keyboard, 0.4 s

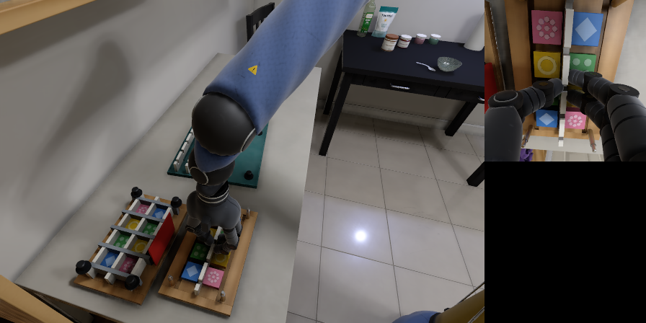R -48 567 309, -3 100 1, 96 3 -26, 3, tips 0 -14 176, 15 11 178, -15 12 178. Base. Camera 623, 2 70 71, 100 -3 0

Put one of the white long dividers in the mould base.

> a2 w1 l1 x3
